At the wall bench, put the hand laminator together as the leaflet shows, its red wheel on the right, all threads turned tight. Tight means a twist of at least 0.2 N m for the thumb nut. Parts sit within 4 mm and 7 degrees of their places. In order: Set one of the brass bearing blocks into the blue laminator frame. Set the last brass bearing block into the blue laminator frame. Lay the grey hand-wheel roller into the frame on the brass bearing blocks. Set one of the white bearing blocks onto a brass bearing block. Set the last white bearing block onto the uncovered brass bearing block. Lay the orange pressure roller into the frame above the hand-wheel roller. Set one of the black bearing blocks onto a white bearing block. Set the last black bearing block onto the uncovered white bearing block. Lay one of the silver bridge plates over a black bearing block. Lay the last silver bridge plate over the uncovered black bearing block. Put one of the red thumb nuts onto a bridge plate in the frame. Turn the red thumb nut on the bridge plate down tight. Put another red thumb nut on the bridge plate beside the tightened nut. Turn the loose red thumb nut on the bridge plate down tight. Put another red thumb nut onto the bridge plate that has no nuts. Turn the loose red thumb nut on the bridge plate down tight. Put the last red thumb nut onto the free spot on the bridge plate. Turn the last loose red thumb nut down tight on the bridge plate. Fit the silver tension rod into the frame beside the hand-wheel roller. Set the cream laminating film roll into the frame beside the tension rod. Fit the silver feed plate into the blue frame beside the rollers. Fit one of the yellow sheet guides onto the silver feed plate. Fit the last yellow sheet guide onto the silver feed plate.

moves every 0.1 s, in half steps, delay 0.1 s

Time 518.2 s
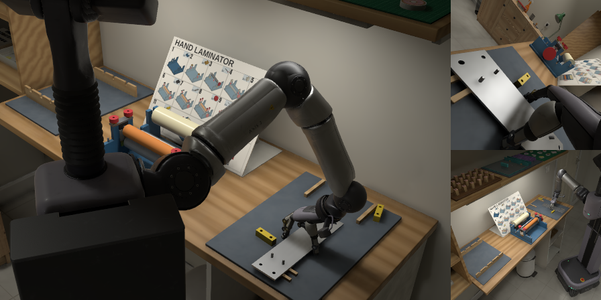C533 R548729499498600497426500568074t513496605i520582607m505583606r492534555e530623492

Rt500504500i500502499m500496500
Rt500505500i500505499m500496500
Rt500501500i500507498m500495500
Rt500499500m500495500
Rt500505501i500502500m500498500
Rt501515501i500497501m500495500r500501498
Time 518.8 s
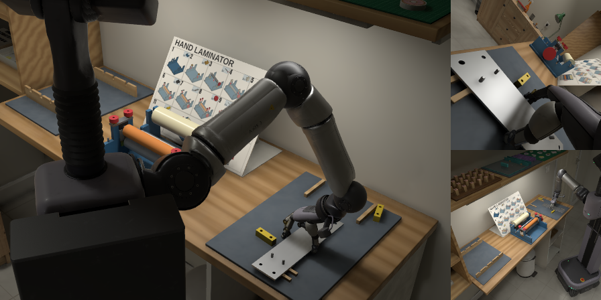C533 R548729499498600497426500568069t513499604i519584606m505578606r492534555e530623492

Rt501524499i500492502m500492499r500500497
Rt501523499i500491502m500489499
Rm500487498r500500498
Rm500486498r500500498
Rm500486499r500500498
Rr500500498
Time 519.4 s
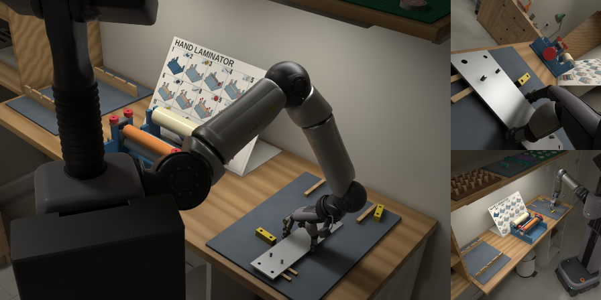C533 R548729499498600497426500568064t513504605i519581607m505579605r492534551e530623492

hold
Rt500519499r500500498
R498498500
R498492500
R498482500t499520499r500501499
R496460500
R492436503500498500500
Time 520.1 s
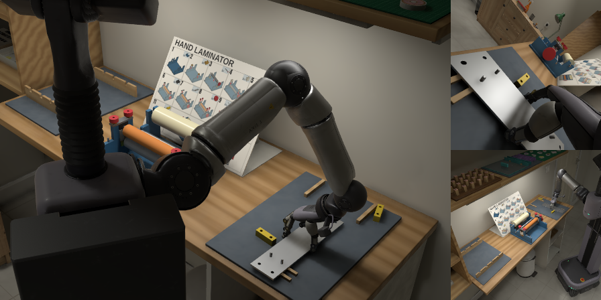C533 R548728499498600497426500568064t513504605i520581607m505579605r492534548e530622492

R473410512500490500500
R450394526500482500500i500495501r500501499e423426512
R423400540500470500500e411426513
R400418552500460500500e407434513
R388438559500454500500
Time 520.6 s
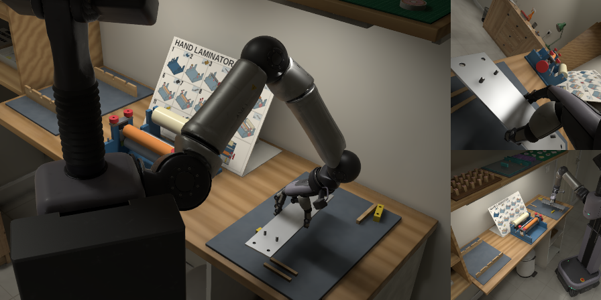C533 R541711503498600497420500560064t512504605i520580607m505579605r492536547e519611494

R382448561500452500500
R381454563500450500500
R381454563502450500500
R380456561502450500500
R380456561502452502500e414476499
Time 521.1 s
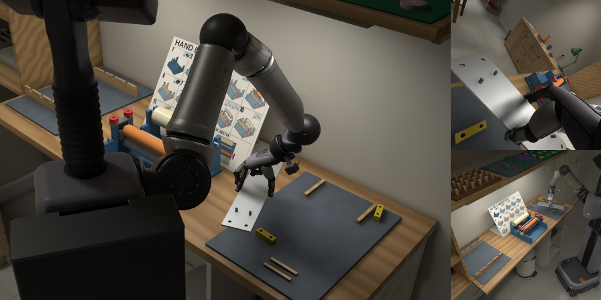C533 R519702516500600497405501531064t512504605i520580607m505579605r492536547e499602497

R380456561500452502500t501520499e417482496
R380454561500452502500e421486494
R380454561502450500500e423492494
R380454561502450500500e427496496
R380454561502450500500
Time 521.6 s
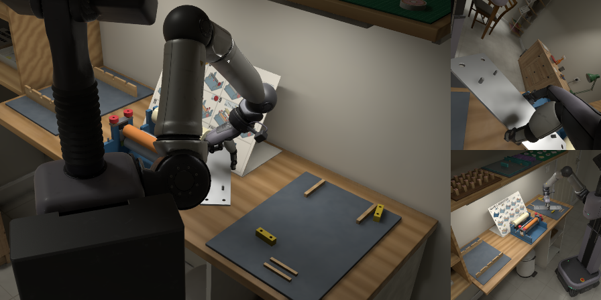C533 R496693528500600498400500498064t512504605i520580607m505579605r492536547e482598497

R380454561502452502500
R380454561502452502500
R380454561502452502500
R380454561500450502500
R380454561502450502500
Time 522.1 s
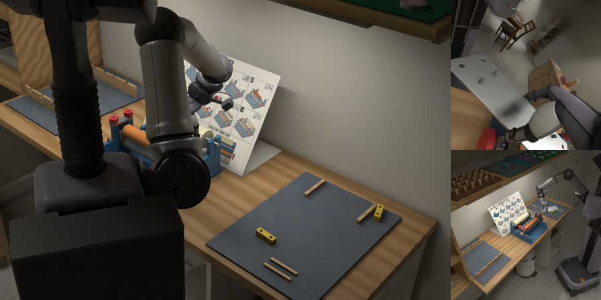C533 R474685541501600499406500466064t512504605i520580607m505579605r492536547e469599497

R380456561502452502500
R380458559502452502500
R382470559502452502500
R386490557500454502500
R405528547500462502500
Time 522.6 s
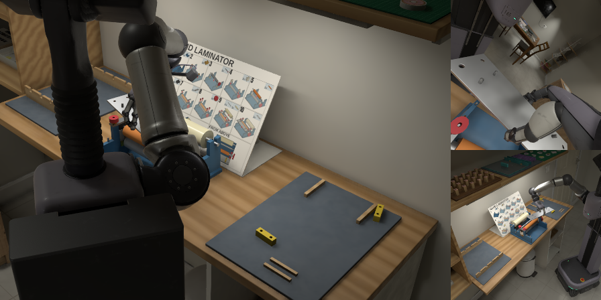C533 R451678553500600499422500437064t513504605i520580607m505579605r492536547e461607502

R430564533502472502500
R459594519502484500500
R481608508
R492612501e498556528
R498606498
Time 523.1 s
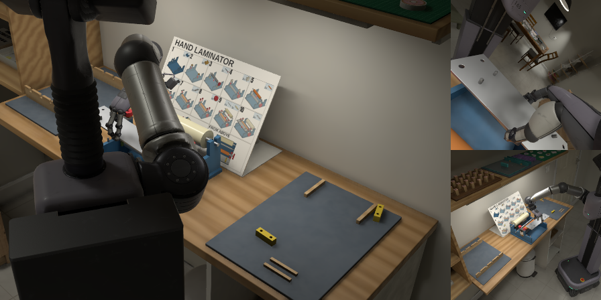C533 R440690559501600499433500426064t512504605i520580607m505579605r492536547e456621510

R504586500
R506562504
R509542507
R511530509t502520499i499495501
R509518507
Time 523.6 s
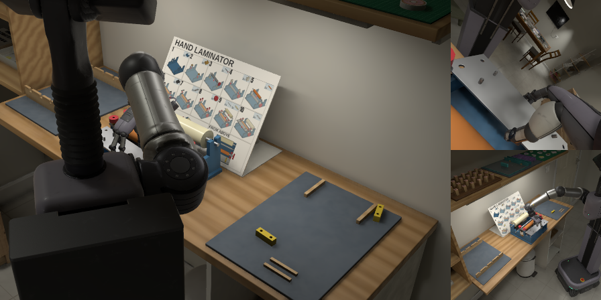C533 R441707561500600500433500426064t513504605i520580607m505579605r492536547e457630514

hold
hold
hold
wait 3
R498494498500500502500
R496492498
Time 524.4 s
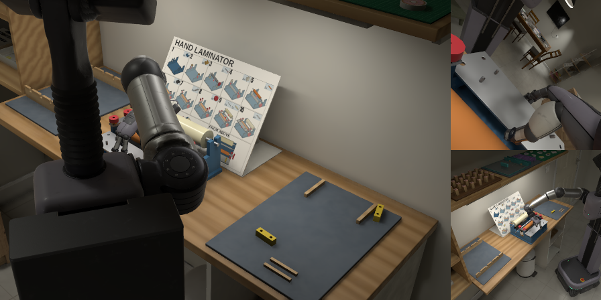C533 R442709562501600500433500426064t513504605i519580607m505579605r492536547e458633516

R494492498
R496494498
hold
hold
Rt500520498
